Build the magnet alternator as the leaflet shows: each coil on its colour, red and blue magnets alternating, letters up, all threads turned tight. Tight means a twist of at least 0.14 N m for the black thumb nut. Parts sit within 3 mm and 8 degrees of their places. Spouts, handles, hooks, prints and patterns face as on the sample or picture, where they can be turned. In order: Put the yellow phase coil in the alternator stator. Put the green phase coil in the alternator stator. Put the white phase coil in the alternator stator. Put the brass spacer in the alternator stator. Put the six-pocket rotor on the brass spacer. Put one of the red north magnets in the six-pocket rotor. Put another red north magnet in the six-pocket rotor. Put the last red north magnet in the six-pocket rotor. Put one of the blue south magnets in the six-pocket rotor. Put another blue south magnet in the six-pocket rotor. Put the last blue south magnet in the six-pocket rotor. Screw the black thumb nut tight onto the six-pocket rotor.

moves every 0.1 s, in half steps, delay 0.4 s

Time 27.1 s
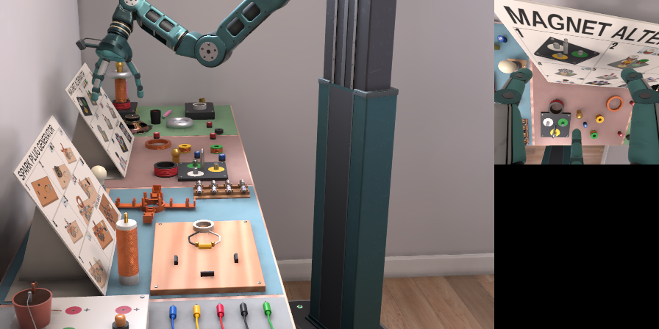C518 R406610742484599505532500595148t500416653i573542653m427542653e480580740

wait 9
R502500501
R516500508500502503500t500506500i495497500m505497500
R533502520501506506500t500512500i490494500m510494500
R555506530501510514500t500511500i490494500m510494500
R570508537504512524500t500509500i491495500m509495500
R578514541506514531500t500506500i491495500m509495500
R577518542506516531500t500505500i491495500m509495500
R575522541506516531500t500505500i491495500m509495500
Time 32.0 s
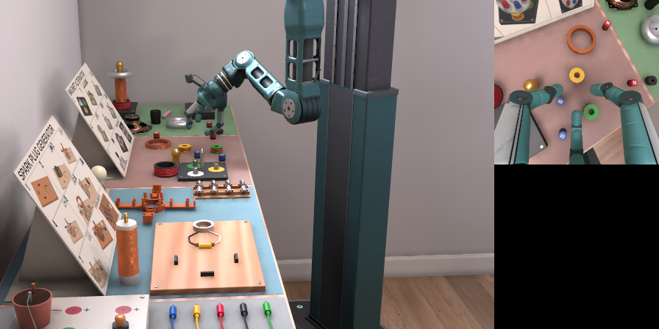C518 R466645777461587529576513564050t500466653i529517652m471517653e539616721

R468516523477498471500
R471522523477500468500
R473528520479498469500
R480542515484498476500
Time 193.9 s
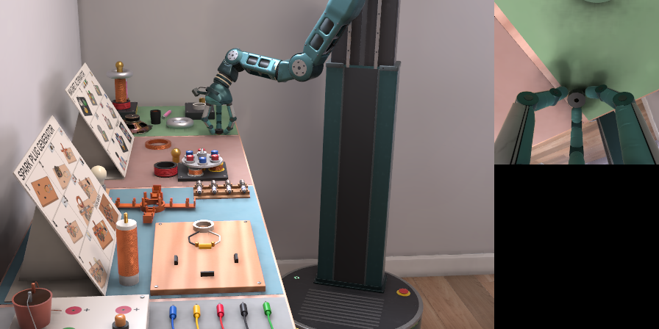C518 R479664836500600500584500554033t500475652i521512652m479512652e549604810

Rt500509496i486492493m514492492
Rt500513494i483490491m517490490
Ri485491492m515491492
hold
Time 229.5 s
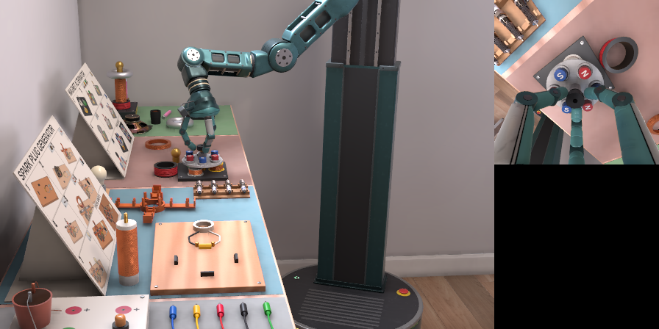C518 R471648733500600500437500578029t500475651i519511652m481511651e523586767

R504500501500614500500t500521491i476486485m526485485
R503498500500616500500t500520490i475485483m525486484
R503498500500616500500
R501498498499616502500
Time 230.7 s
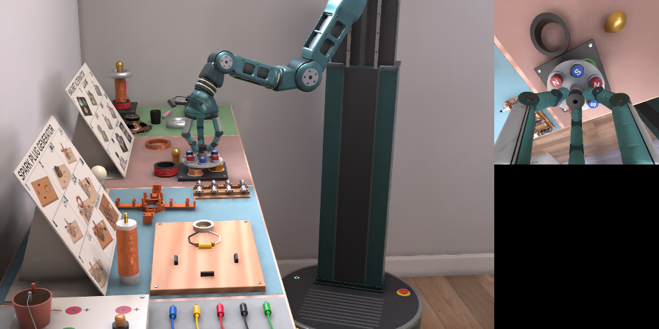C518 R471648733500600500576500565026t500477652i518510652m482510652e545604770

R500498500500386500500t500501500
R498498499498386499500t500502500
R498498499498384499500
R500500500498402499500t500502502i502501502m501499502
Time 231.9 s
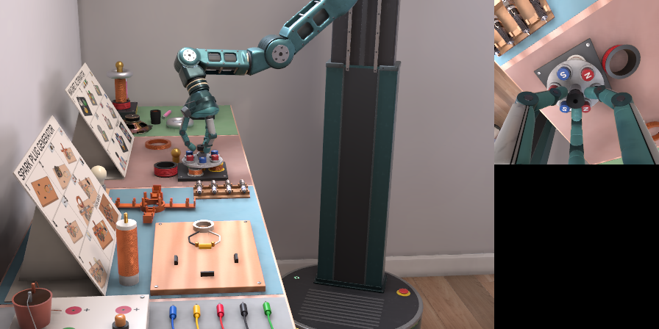C518 R471648733500600500458500591025t500477652i517510651m483510652e527590769

R501498498500614503500
R500498497500598503500t500511495i488493494m513492493
R498498499500568500500t500499500i499500500m501500500
R498498499500514500500i501500500m499500500
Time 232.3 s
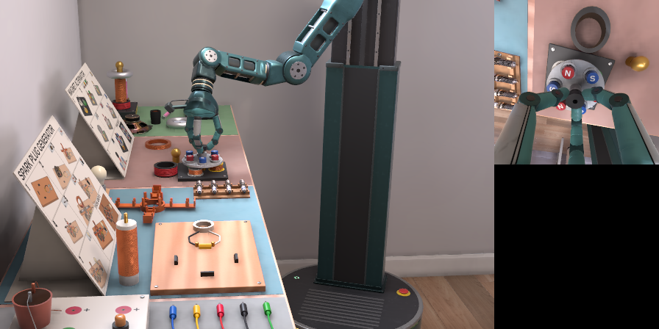C518 R471649733501600500539500592023t500478652i516509651m483510651e539601771

R498498499500448500500t500498500i501501500m499501500
R497500500501402498500t500498500i501501499m499501499
R497500500500386500500
R500500500500384500500i501501499m499501499
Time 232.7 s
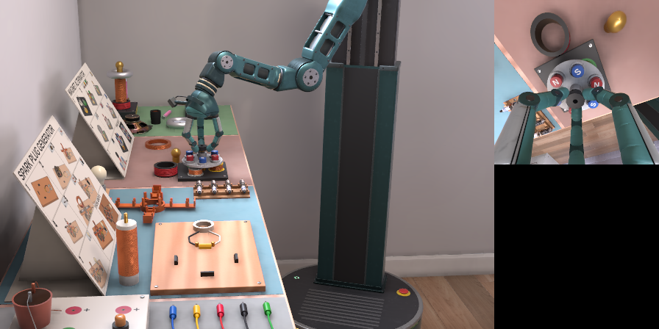C518 R471648733500600500576500565026t500476652i517510652m482511652e545604770

R500500500498384499500
R500498500498384499500i501501500m499501500
R500498500498386499500
R500500500500402500500t500504501i499500502m501499502
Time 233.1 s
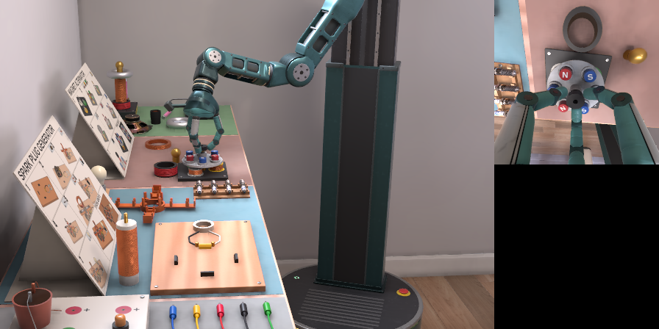C518 R471648733499600501511499599030t500474652i518511651m480511651e536598771

R501500498500432500500
R501500498501462498500t500505500i503502501m502499501
R501498498501484498500t500502499i499500500
R500498500500496500500t500508497i491495496m508495496
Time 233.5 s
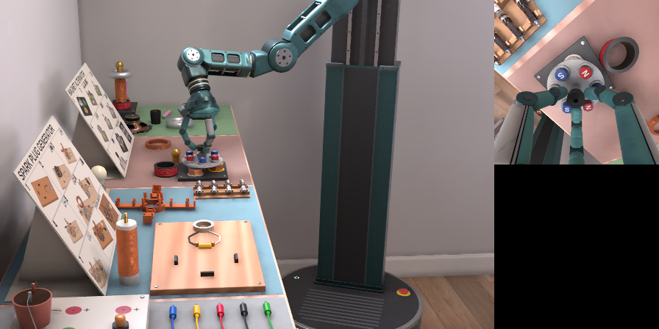C518 R471648733499600500437500578031t500475652i520511651m479512651e523586767

Rt500512494i484491492m514492492
Rt500514493i483490491m516491491
R499500502500526500500t500515492i482489490m517490490
R499500502500570500500t500515493m517490490
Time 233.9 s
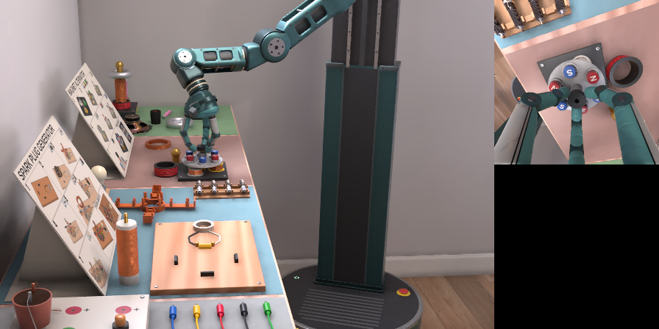C518 R471648733500600500424500565026t500479653i519511652m482511652e520581765

R499498502502602501500t500516492i480489489m519489489
R500498503500614500500t500519491i478487487m521487487
R500498503499616502500t500521489i476486485m524486485
R500498503499616502500i476486484
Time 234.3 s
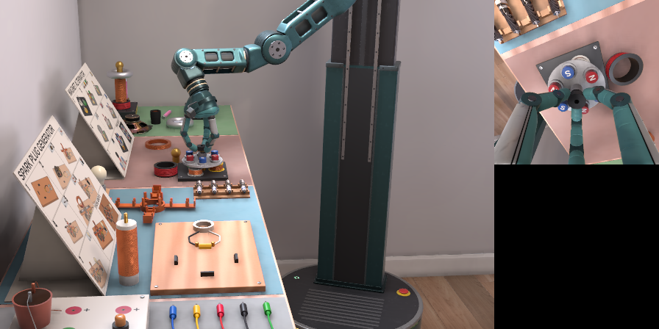C518 R471649733500600500441500580023t500480652i517510651m483510651e523586767

R500498503502616501500
R500498503502616501500m523486485
R499498502499598502500t500511495i487492493m512493493
R499498502499568502500t500501500i500500501m501500500
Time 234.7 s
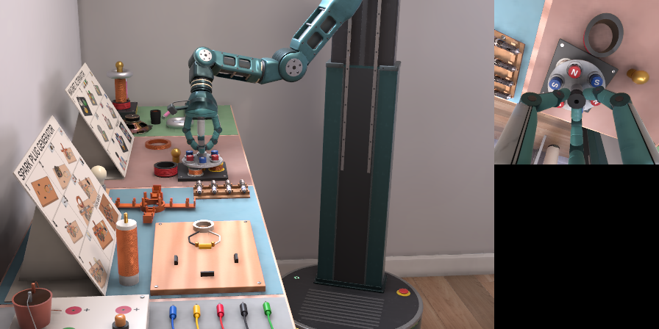C518 R471649733500600500518500598022t500480652i517510651m483510651e537599771

R500498503502514501500t500499500i501500500m499500500
R500498503502448501500t500498500i501501500m499500500
R500500503502404501500t500498499i501501499m499501499
R499500502500386500500t500498499i502501499m498501499
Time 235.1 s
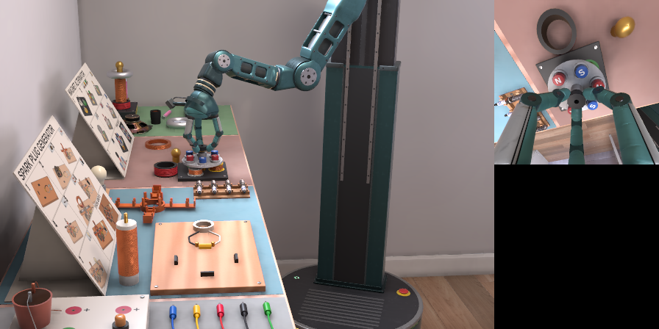C518 R471648733501600499576500565024t500480652i518510651m482510651e544603770

R499500502500382500500i502501500
R500500500498384499500m499501500
R501500498498386499500
R498498499498386499500
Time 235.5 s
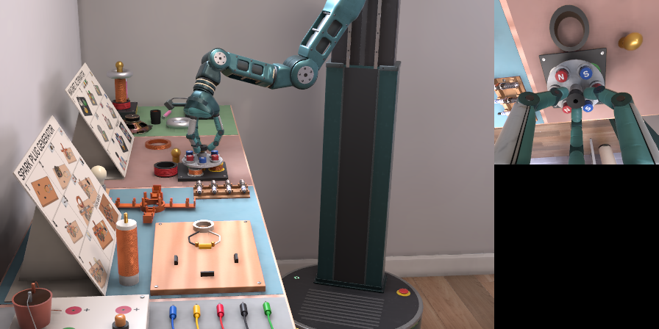C518 R471648733500600501532499595029t500476652i519511651m481511651e539600771

R498498499498402499500t500503501i498499501m501499502
R500498500498430499500
R500500500500486500500t500503501i497498501m502499501
R500500500502554501500t500501500i499500500m501500500
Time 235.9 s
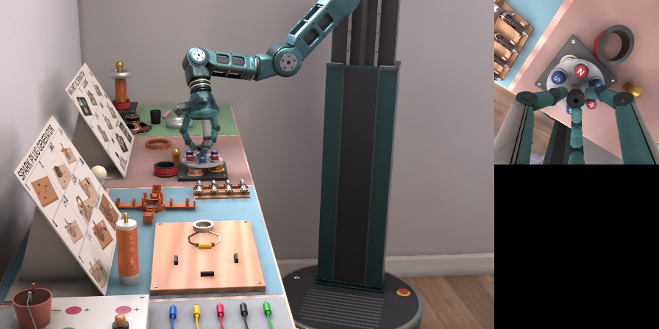C518 R471649733500600500451499587031t500475652i521512651m480512651e526589768

R502500501502598501500t500507497i492495496m508495496
R502500501500614500500t500512494i486492492m514492492
R500500500497616500500t500516492i481489489m518489489
R500498500499616502500t500518492i479488488m519489489
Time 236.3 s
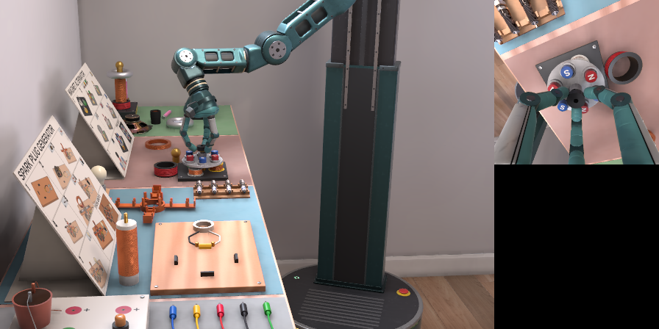C518 R471648733500600500440500580028t500477653i519511653m481511653e523586767

R500498500500614503500t500520490i478487486m521488487
R500498500502614501500t500522489i476486485m523487486
R497498500499598502500t500511495i487493493m512493494
R497498500499570502500t500499500i500500501m499500500
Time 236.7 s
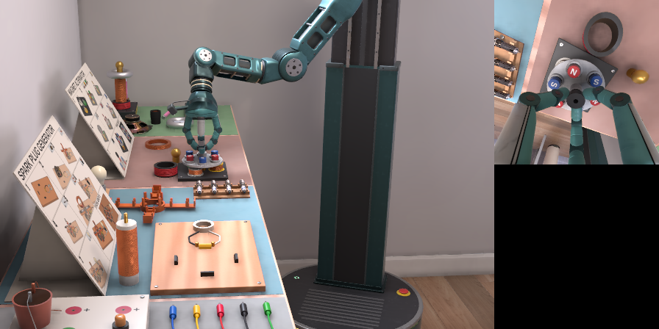C518 R471649733500600500519500598023t500478652i517510651m484509651e537599771

R497498500500514500500i501501500
R497498500500448500500t500498500i501501500m499501500
R499500502500402500500t500498500i501501499m499500499
R499500502500384500500t500498500i502501499m499500499
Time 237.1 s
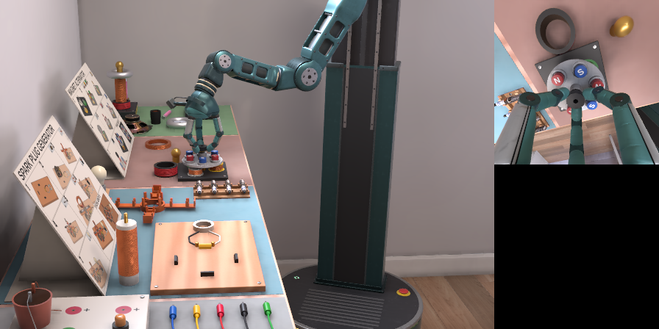C518 R471649733500600500577500564025t500477652i517510652m483510651e545604770

R500500500500382500500t500499500i502501500
R500500500498382499500
R501500498500382497500m499500500
R501498498500384497500i501501501m498501501
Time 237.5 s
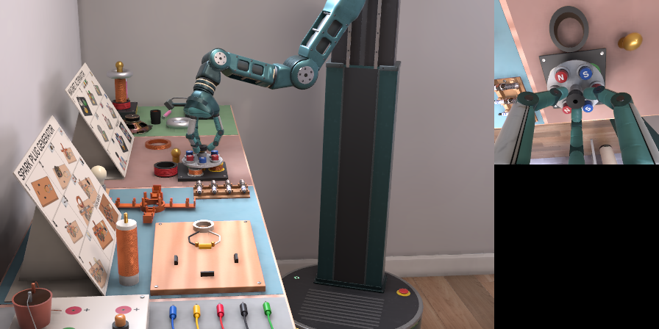C518 R471648734499600501533500594030t500475652i519511651m481511651e539600771

R501498498498402499500i498499501m501499502
R501498498498432499500
R501500498500486500500i496498500
R500500500500552500500t500502500i498499499m502499499
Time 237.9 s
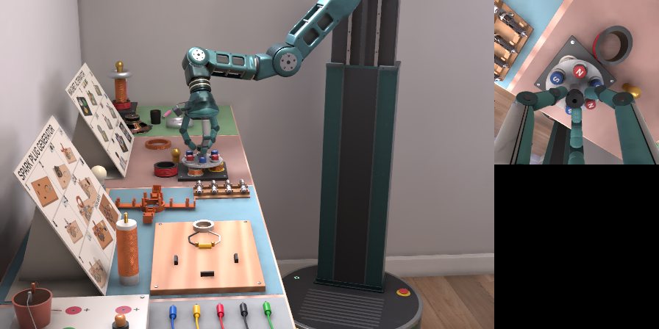C518 R471649734499600501451499587031t500474652i520512652m480512651e526589768

R502500501500598500500t500509497i489494495m511494495
R503500500500614500500t500517493i481489489m520488488
R503500500500616500500t500522489i474485483m526485483
R501498498500614500500
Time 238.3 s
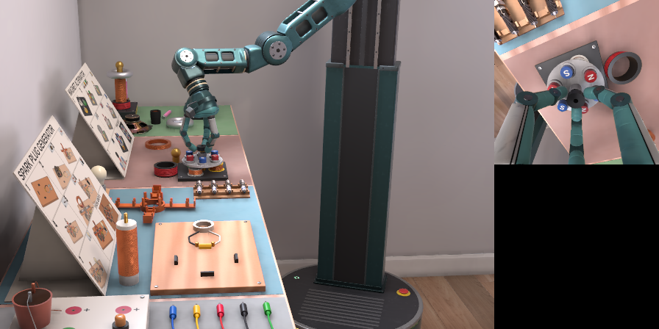C518 R471649733499600500440499580028t500475652i518510652m481511653e523586767

R500498500499614502500t500520490i476486484m524486484
R500498500499614502500
R498498499499598502500t500510496i487493493m513493493
R498498499499570502500t500500501i500500501m501500500
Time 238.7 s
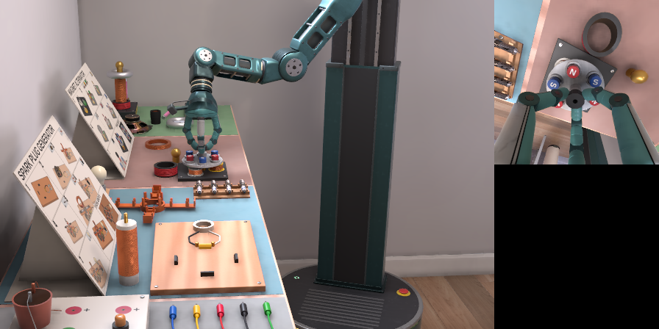C518 R471649733501600501519499598022t500478651i516509651m484509651e537599771

R498498499500514500500t500499500i501500500m499500500
R497498500500446500500t500498500i501501500m499500500
R497500500501402498500t500498499i501501499m499501499
R500500500500386500500
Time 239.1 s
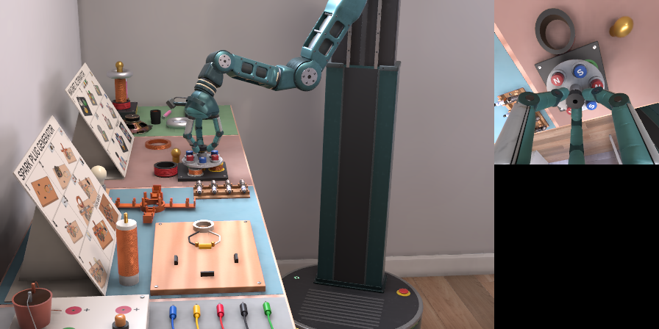C518 R471649733500600500577500564024t500477652i516509651m483510652e545604770

R500500500500382500500
R500500500498382499500t500501500
R500500500498384499500i502501500m499501500
R500500500498386499500
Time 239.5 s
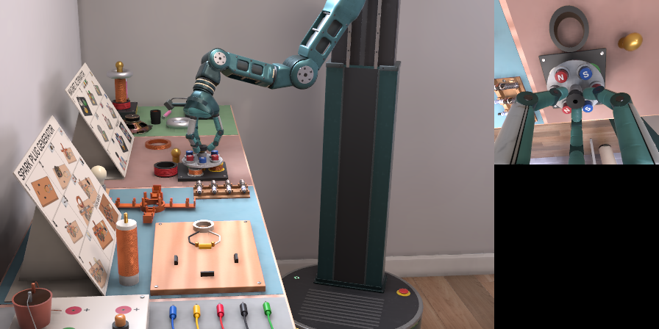C518 R471648733500600501533499595029t500475651i518510651m480511652e539600771

R501498498500402497500t500498501i498499501m502499501
R501498498500430497500i498499501m502499501
R503498500498460499500
Rt500503499i497498499m503498499
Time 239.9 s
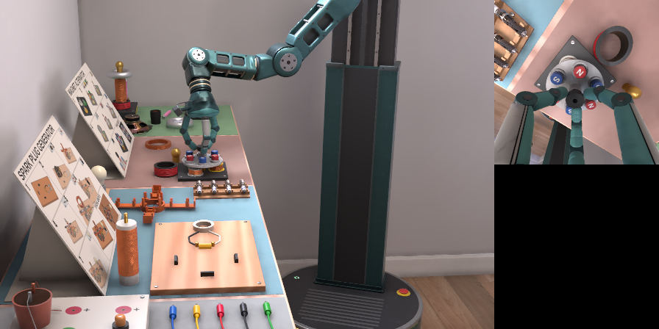C518 R471649734499600500451499587030t500475652i519511651m480511651e526589768

Rt500512495i486492492m513493493
R501500498t500520491i476486485m522487486
Rt500520491i473484482m524486484
Rt500518491i474485483m522487485
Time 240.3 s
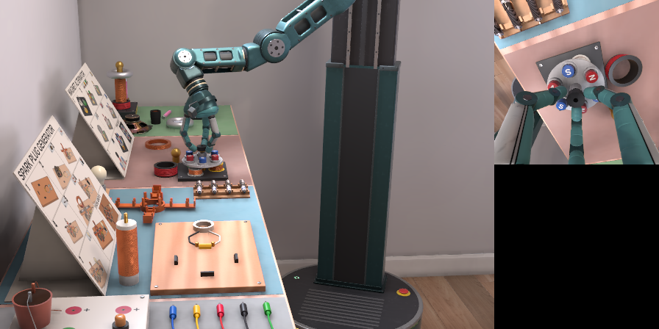C518 R471648733500600499424501565029t500474652i519511653m482510652e520582765

R501498498502524501500
R500500500502568501500t500515493i477487486m520489488
R500500500500602500500t500514494i479488487m519490489
R500498500499614502500t500512494i481489489m516491490
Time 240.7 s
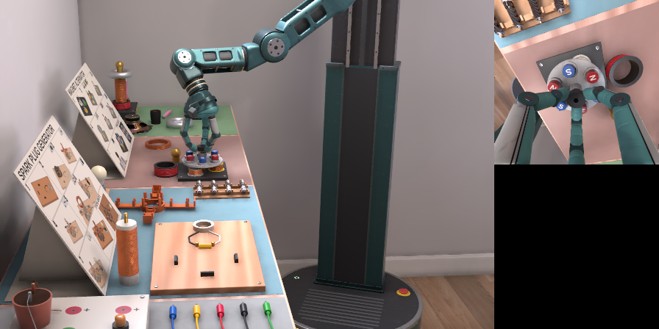C518 R471649733500600499425501566023t500479651i518510651m485509650e520581765

R500500500500616500500t500515493i478488487m519489488
R498500499500616500500t500517492i476486485m521488486
R498500499500614500500t500518491i475486484m523487485
R497498500500614503500
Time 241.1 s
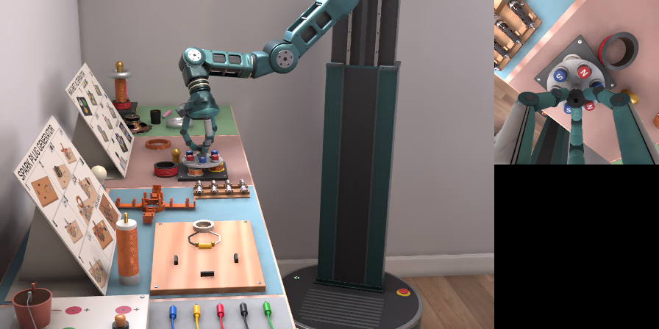C518 R471649733500600500477500597023t500478651i517510651m485509650e530594770

R497498500500598503500t500509496i487492493m512493493
R497498500500570503500t500499500i500500501m501500500
R496498502500514500500i501500500m499500500
R496500502501448498500t500498500i501501500m499500500
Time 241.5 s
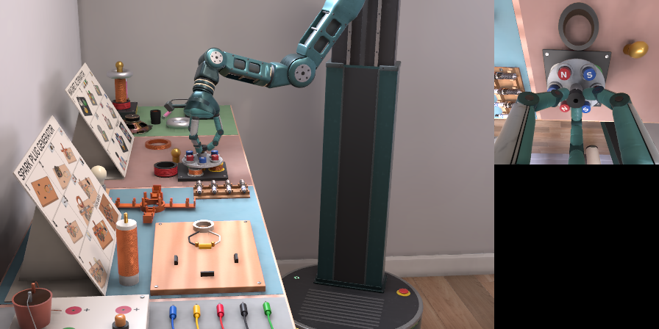C518 R472649733501600500557500582023t500478651i517510651m485509650e542602770

R497502503501402498500m500500499
R499502502500384500500t500499500
R499500502500382500500
R500498500498382499500
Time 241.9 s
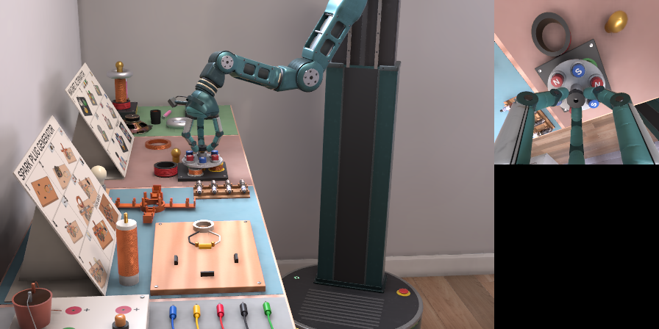C518 R471648733500600500567500574027t500477651i519511652m482511652e543603770

R500498500498382499500
R500500500500382497500
R501500498500398497500t500497501m498501501
R504498498498430496500t500506498i490494495m508496497
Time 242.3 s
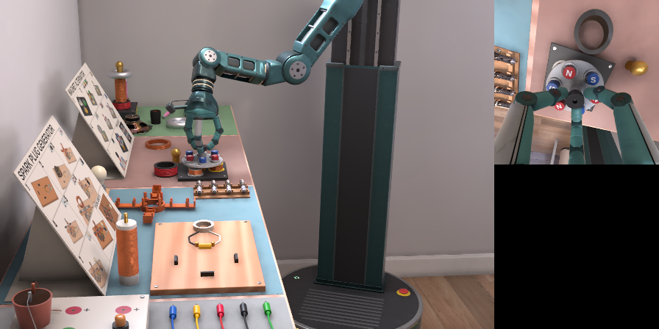C518 R471649734499600501492499600028t500475651i519511652m481511651e533596770

R504498498498486499500t500515494i480489489m518490491
R503498500500552500500t500521491i474485484m524486485
R503498500500598500500t500515493i478487486m520488487
R503498500500614500500t500517492i476486485m522487486
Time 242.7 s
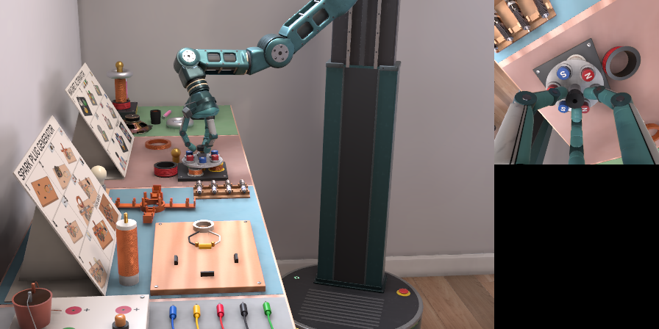C518 R471649733500600500429500571028t500474651i518510651m482510651e521583766

R503498500500614500500
R501498498500614500500
R501498498499616502500i476486484
R501498498499616502500
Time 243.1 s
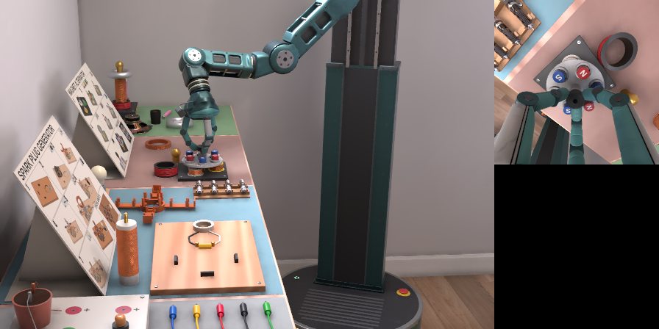C518 R471649733500600501478499597023t500478650i516509651m484509650e530594770

R498496499499598502500t500509496i487493493m512493494
R497496497499568502500t500501500i499500500m501500500
R498498499502514501500t500499500i501500500m499500500
R497498500502448501500t500498500i501500500
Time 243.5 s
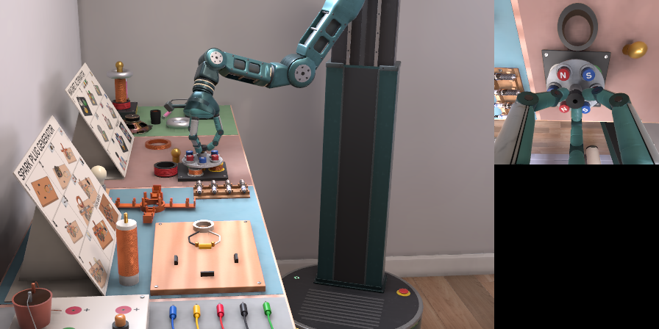C518 R471649733500600500557500582023t500478650i516509651m484509650e542602771

R497500500501402498500m500500499
R499500502500384497500
R500500500498382499500t500501500
R500500500498382499500t500502500
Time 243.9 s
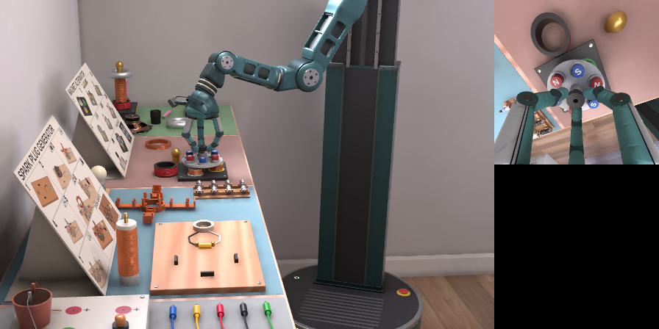C518 R471648733499600501567500574027t500476651i518510652m482511651e544603770

R501500498498384499500m502499499
R501500498498384499500
R503498500500402497500t500497501i501501500m498501501
R503498500500430497500t500505499i491495496m507496498
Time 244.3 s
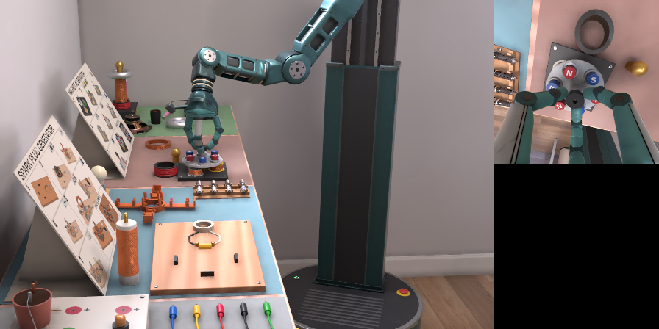C518 R471649733499600501491499600028t500476651i518510652m481511651e533596770

R503500500498486499500t500514494i480489489m517490491
R501500498500552500500t500517492i477487486m520488488
R503498500500598500500t500518492i476486485m521488487
R503498500500614500500t500519491i476486484m521488487
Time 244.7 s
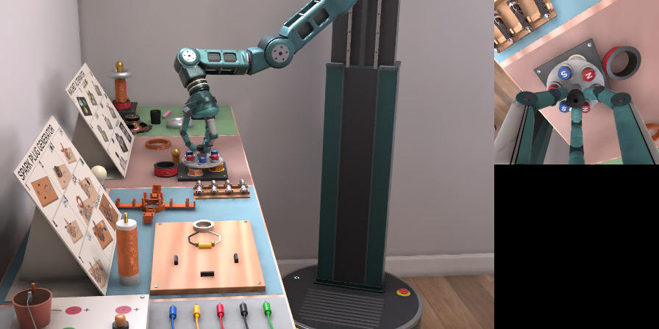C518 R471648733500600500430500571028t500475651i518511651m482511651e521583766

R501498498500614500500
R500498497500616500500
R498498499499616502500
R498498499500614503500
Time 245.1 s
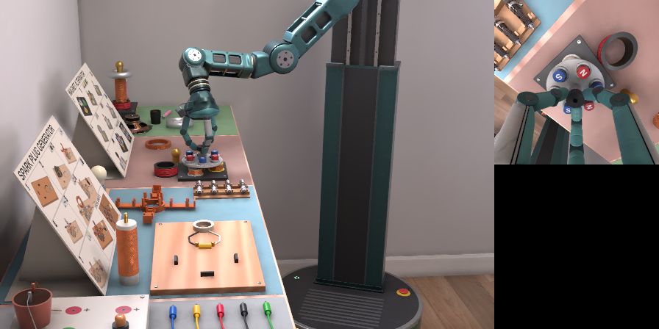C518 R471649734500600501477500597023t500477651i516509651m485509650e530594770

R497498497500598503500
R497498497499568502500
R496498499499538502500
R496498499500516500500
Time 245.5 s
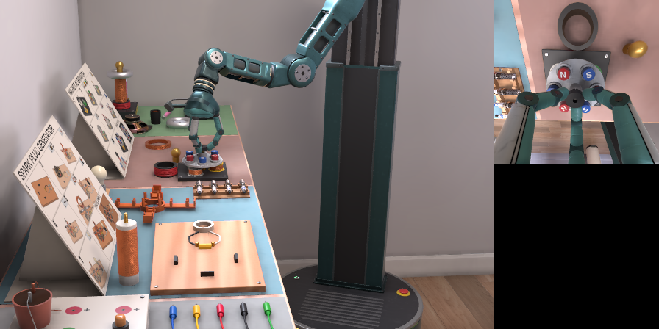C518 R472649733501600500557499582023t500477651i516509651m484509650e542602770

hold
hold
R500500500500500500500
hold
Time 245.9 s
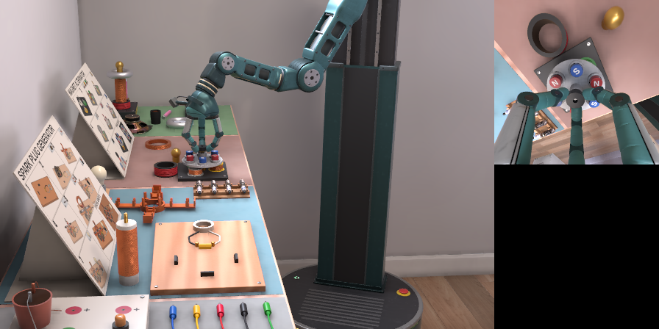C518 R472649733500600499581500559023t500477651i516509651m484509650e545604769

hold
hold
R500500500500500500500
Ri476485485
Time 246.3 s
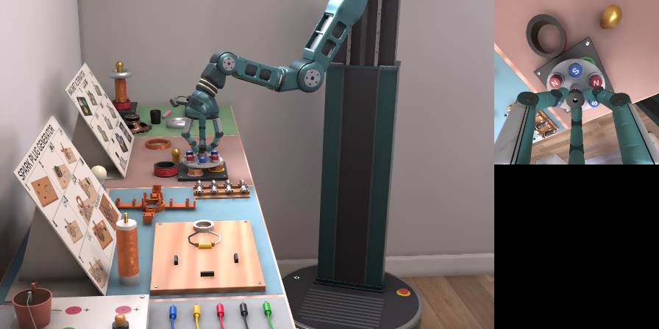C518 R472649733500600499582501558023t500477651i516509651m485509650e546604769

Ri477485485m520488488
Ri477485485
Rt500518491i478485485m519489488
R497500500t500509496i489493494m509494495
R496498499501498498500t500499500i500500501m501500500
R494496501i501500500m499500500
Rt500498500i501501500m499500500
Rt500498500i501501499m499500499
hold
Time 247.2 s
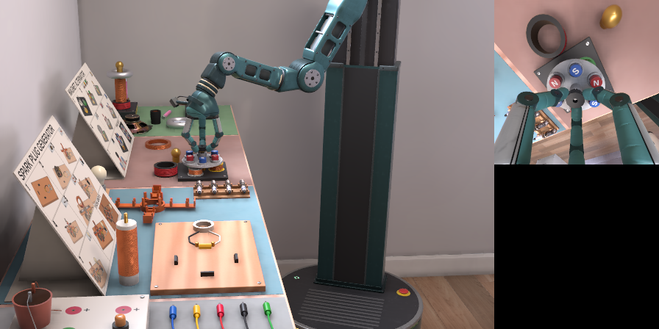C518 R472649733500600500581500558025t500477651i517510651m484509650e545604769

Rt500501500
hold
Rm502499499
Rm503498499
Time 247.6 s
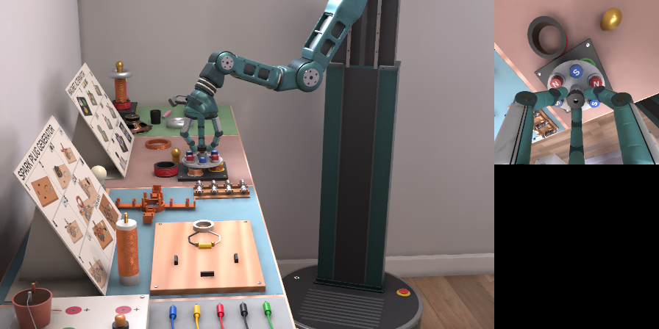C518 R471648733500600500581500559030t500475651i519511651m480511651e545604769

Rm503498498
hold
Rt500501500i499499500m504498498
R500500500502472501500
R500500500502428501500m504497499
R499500502500398500500
R499500502498388499500m504498499
R499500502498386499500
R497500500498386499500
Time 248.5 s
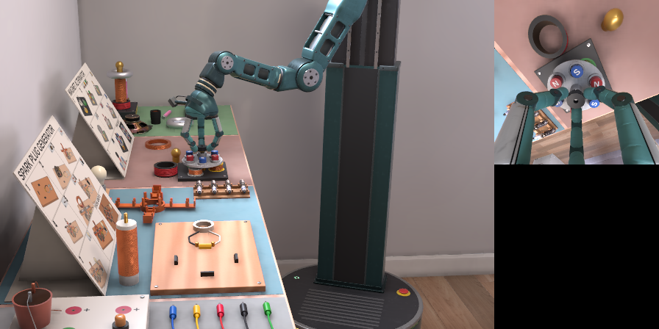C518 R471648733500600501572500570027t500476651i519511651m482510650e543603770

R497500500500386500500
R497498500500386500500t500498501i502501501m498501502
R500498500500404497500t500506498i491495497m507496498
R500498500500434497500t500515494i481489490m517490491
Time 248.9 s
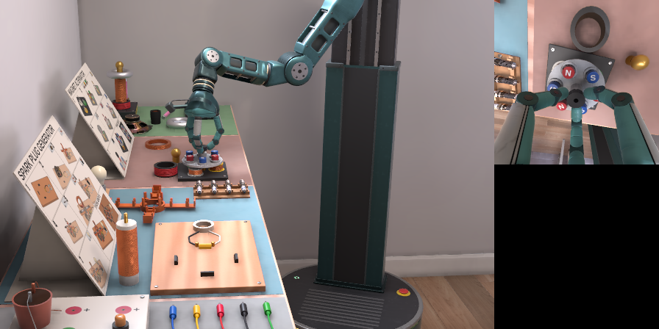C518 R471649733500600500500500600027t500476651i519511651m483510650e533596770

R500500500500464497500t500521490i475485484m524486485
R501498498500484500500t500513494i484491491m516491491
hold
Ri484491491
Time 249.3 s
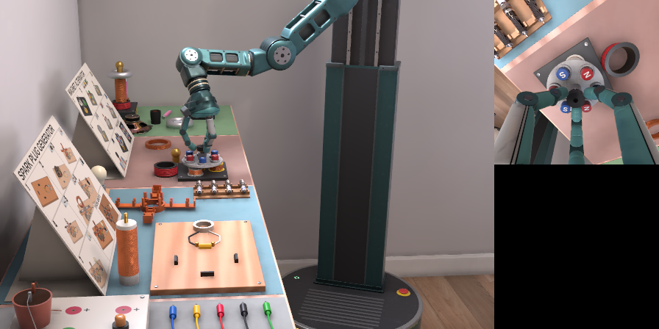C518 R471648733500600500433500575025t500477651i518510651m483510651e521584766

Rt500513494i483490490m516491490
Ri482490490m517490490
Rt500514494
Ri481489489m518490489
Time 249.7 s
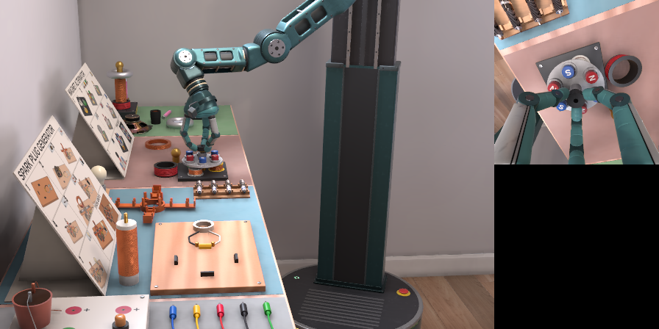C518 R471648733500600500426500567023t500478651i517510651m484509651e520582765

Rt500514493
Rt500515493i480489488m519489489
Rm519489488
Rt500516492i479488487m520489487
R500498500500512500500t500520489i474485482m525486482
R500498500500550500500t500525486i469483477m530483477
R500498500500590500500t500526485i468482475m531482476
R500496500500610500500i468482475m532482475
R500496500500614500500t500527484i467482474m532481474
R500496500500612500500
